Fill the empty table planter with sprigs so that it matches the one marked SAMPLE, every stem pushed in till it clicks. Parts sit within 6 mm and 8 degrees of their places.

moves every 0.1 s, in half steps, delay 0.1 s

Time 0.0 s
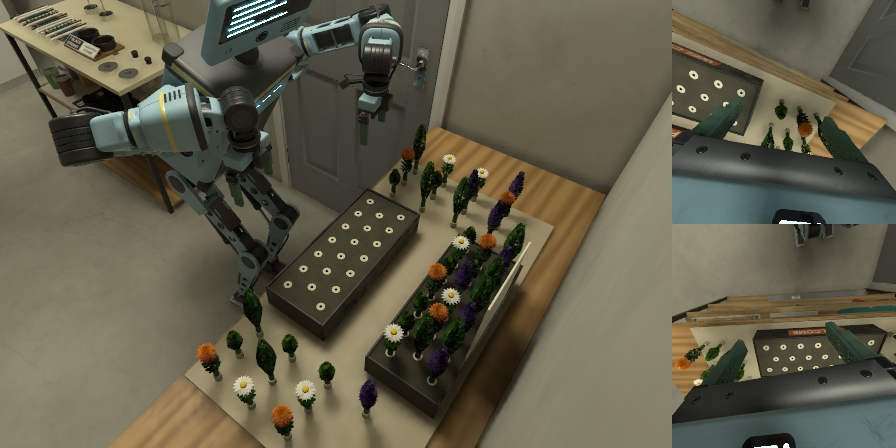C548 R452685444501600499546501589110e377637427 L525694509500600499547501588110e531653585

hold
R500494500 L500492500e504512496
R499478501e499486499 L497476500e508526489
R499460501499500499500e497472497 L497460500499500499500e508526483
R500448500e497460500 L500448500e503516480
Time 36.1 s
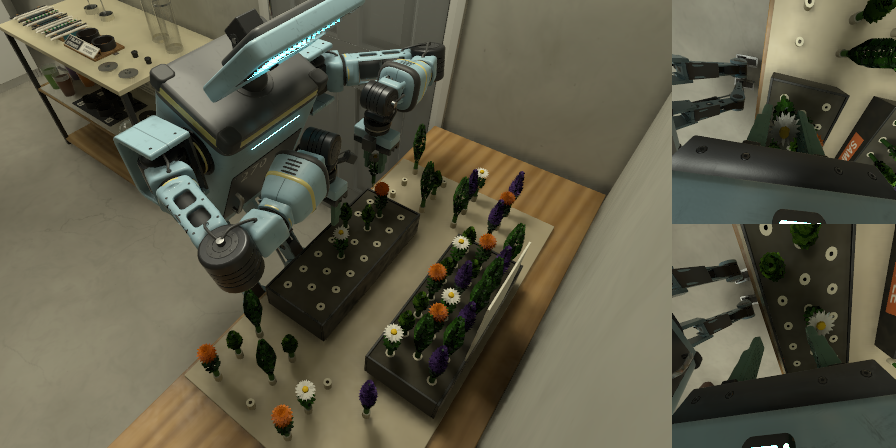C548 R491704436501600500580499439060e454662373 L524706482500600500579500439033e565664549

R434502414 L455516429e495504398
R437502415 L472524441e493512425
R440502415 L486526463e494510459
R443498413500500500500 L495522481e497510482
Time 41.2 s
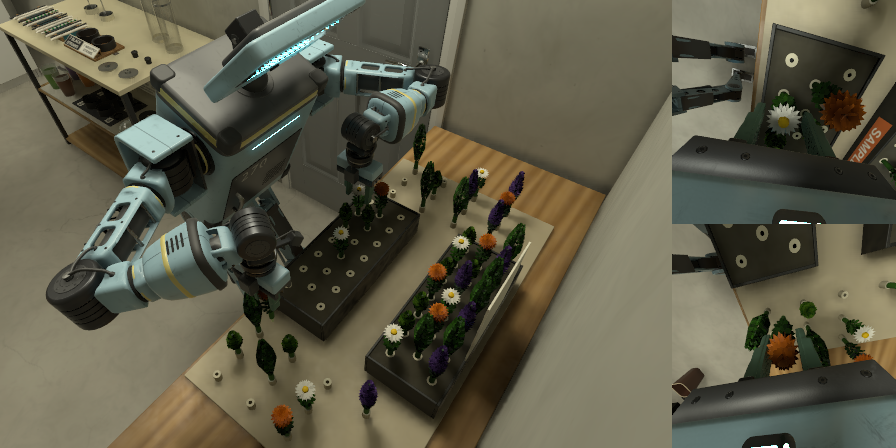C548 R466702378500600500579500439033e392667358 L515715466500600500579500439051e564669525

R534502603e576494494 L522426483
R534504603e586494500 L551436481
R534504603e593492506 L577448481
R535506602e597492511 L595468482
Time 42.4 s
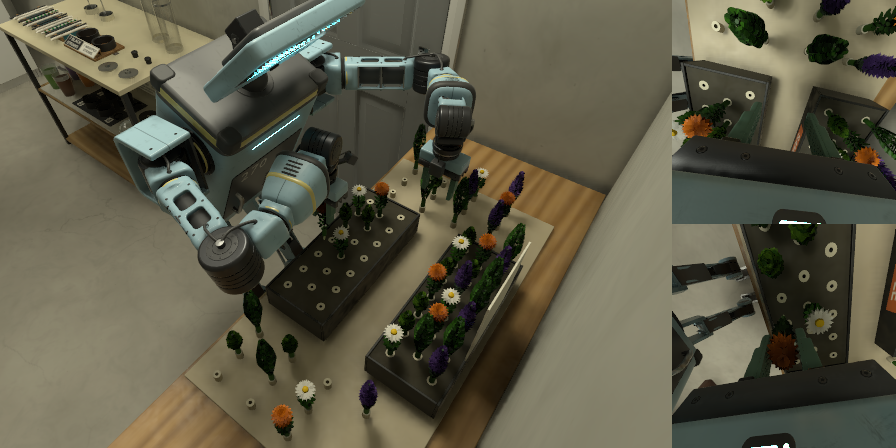C548 R494705439499600500579500439033e454662372 L568705459499600500579501439060e565664534

R516520521 L585550538
R506512508 L566554543e501518537
L543556540
L524546527
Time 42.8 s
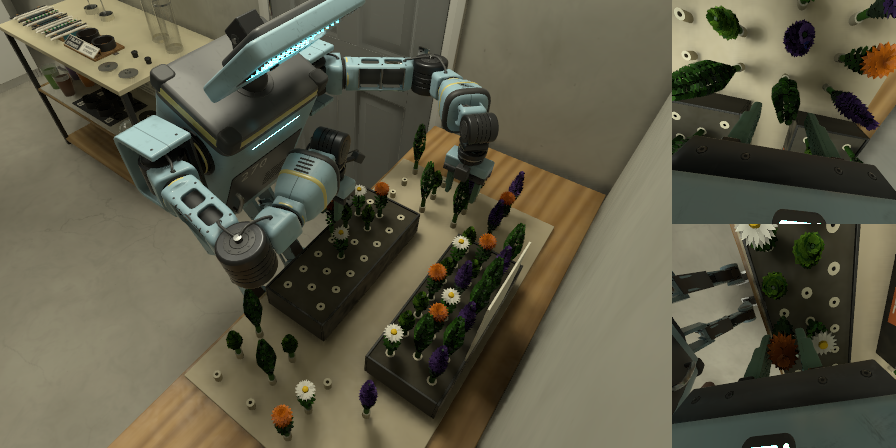C548 R497708443500600500579500439033e460664377 L584716467500600500579500439060e566669540

L507534512
L501518504
hold
hold
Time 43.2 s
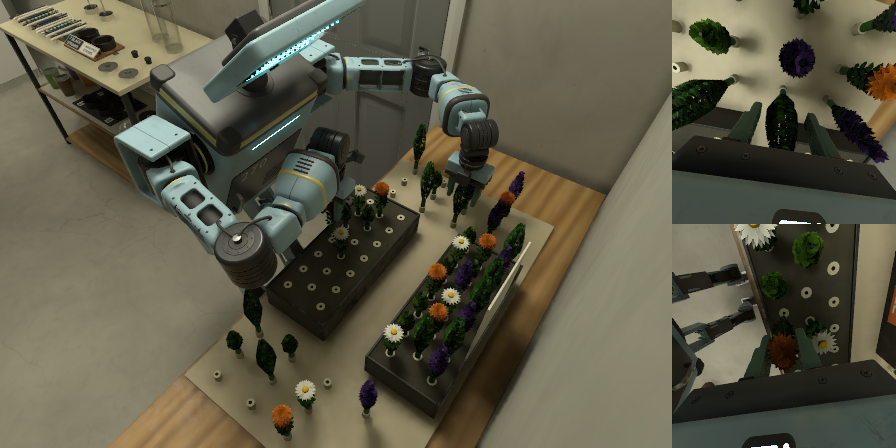C548 R497708443500600500579500439033e459664377 L586722470500600500579500439060e566672544

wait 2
R502510499 L499500498500500500470
R503518500 L498500497
R502522499
R499520498e498504497
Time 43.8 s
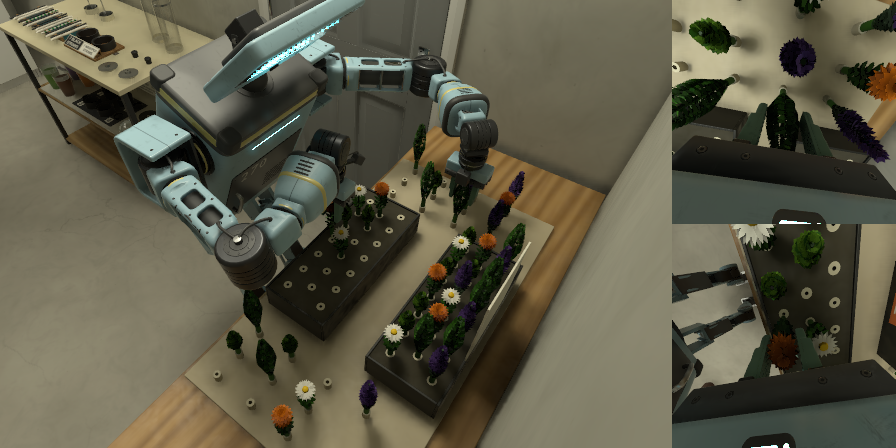C548 R497710443500600500579500439033e459665377 L586722470500600500579500439040e566672544

R497516500
R500508500
R500504500 L500500500
hold
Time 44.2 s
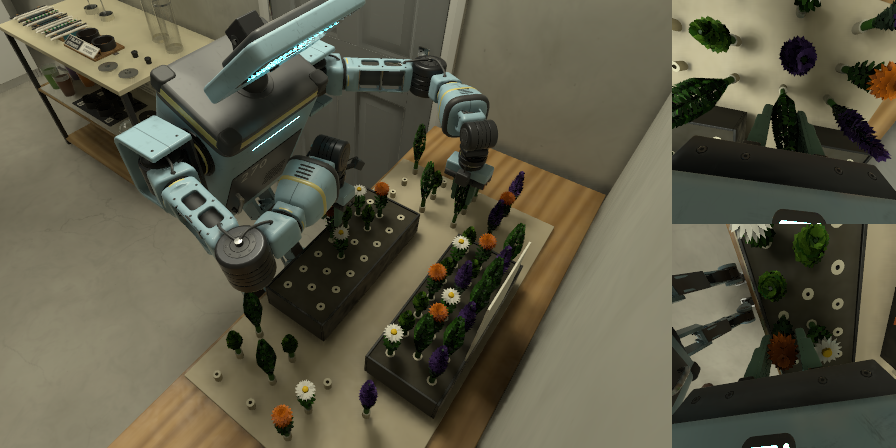C548 R497713443500600500579500439033e459666376 L586722469500600500579500439032e566672544

hold
hold
R500510500
R500520500
R500524500 L500490500
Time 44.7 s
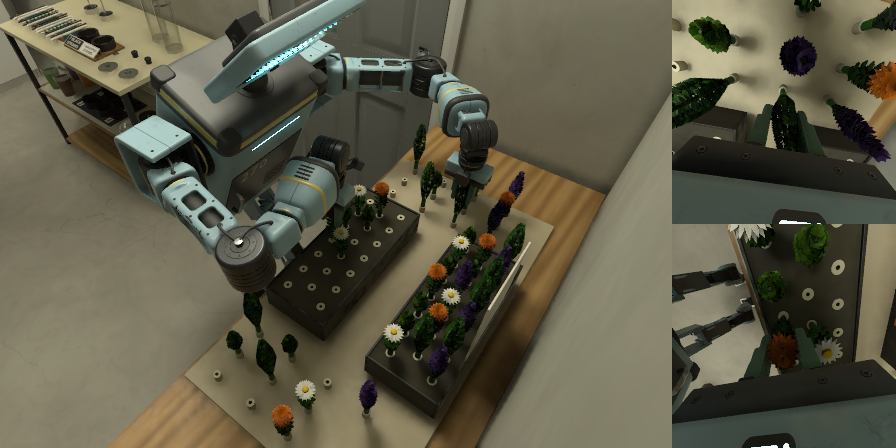C548 R497714443500600500579500439033e459667376 L586722469500600500579500439032e566672544

R500520500 L500476500
R500514500 L500456500
R500514500500500500516 L499448498
R500512500 L489446496e501470494
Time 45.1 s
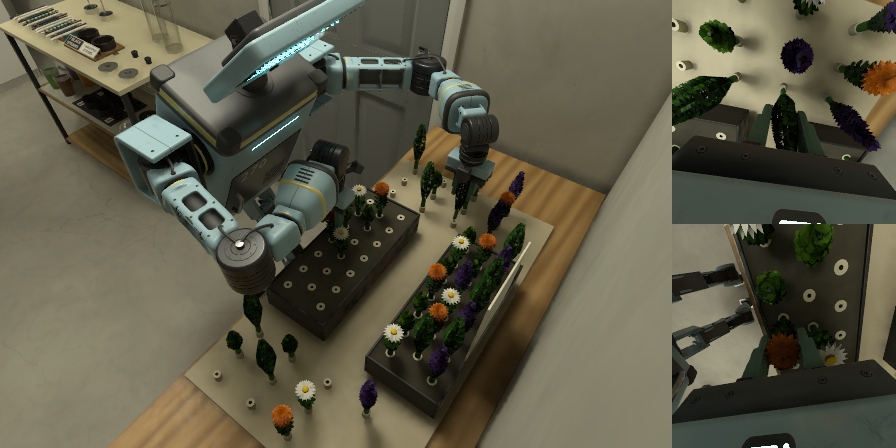C548 R497716443500600500579500439037e459668376 L585717470500600500579500439032e566670544

R502508499 L474450492
R500496497 L449450489
R500490497 L425456485
R502486499 L411464483
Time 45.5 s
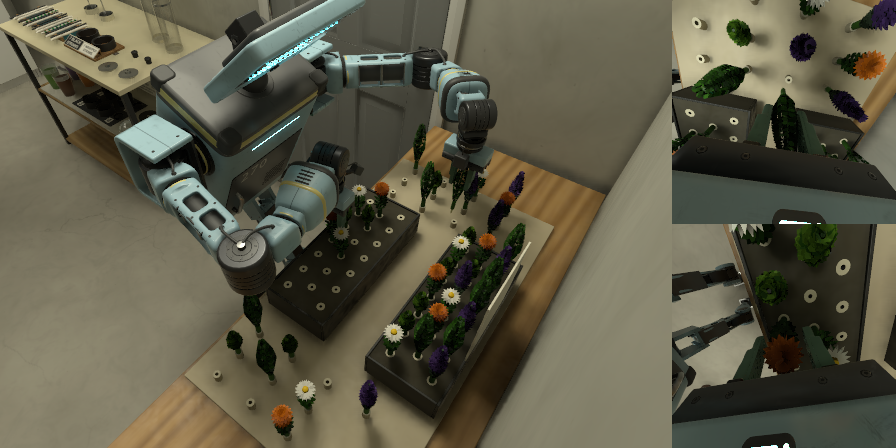C548 R497718443500600500579500439051e459669376 L579706468500600499579499439032e566665543

R500482500 L405472485
R498464497 L405482488
R493444490 L407488488e499488478
R485428474 L419496489e499490478
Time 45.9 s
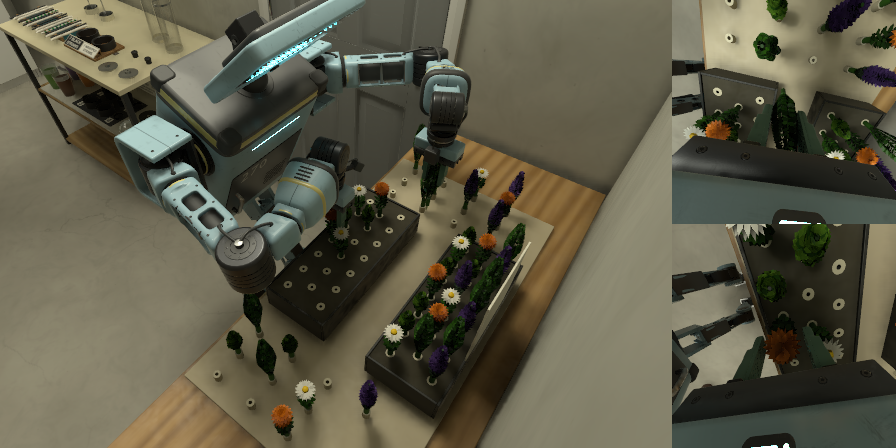C548 R497713442500600500579500439051e459666376 L560700465501600500579499439032e566663540

R473422455 L434502490e499496478
R465434431e431454460 L460514493e499504486
R464450414500500500508e412456454 L479516496
R470470402e409480457 L492512499
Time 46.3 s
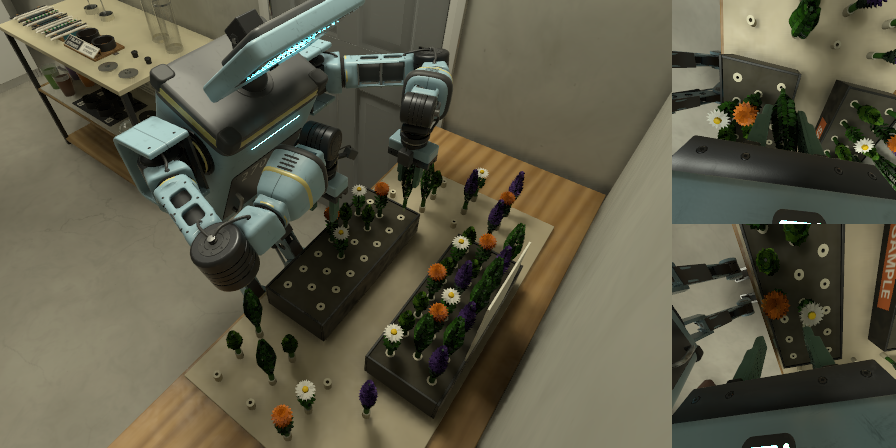C548 R492698433501600500579500439051e449657370 L546700463501600500579499439032e565662536

R479488395e415508462
R489502390e419520467
R493514389e428522475
R494518391
